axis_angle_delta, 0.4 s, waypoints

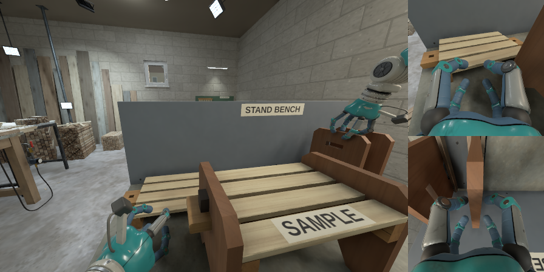R 251 -768 206, 33 -16 -93, 89 38 25, 42, tips 0 -27 123, 28 0 123, 0 28 123, -30 0 123. L 414 -109 64, 69 -68 -26, -36 -63 68, 41, tips 0 28 123, 27 0 123, 0 -27 123, -27 0 123. Base. Head -35 15. Camera 152 -54 327, 79 -56 -26, -58 -81 0

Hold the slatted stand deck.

right position: 0.0 0.0 -1.0; rotation: 0.71 0.01 0.71 0.6; gripper: 2.8; thumb: 0.0 0.8 0.0; index: -0.8 0.0 0.0; middle: 0.0 -0.8 0.0; ring: 0.6 0.0 0.0
left position: -0.1 0.0 0.1; rotation: 0.04 0.18 -0.98 0.5; gripper: 4.1; thumb: 0.0 0.0 0.0; index: 0.0 0.0 0.1; middle: 0.0 0.0 0.1; ring: 0.0 0.0 0.1
base: 0.0 0.0 0.1
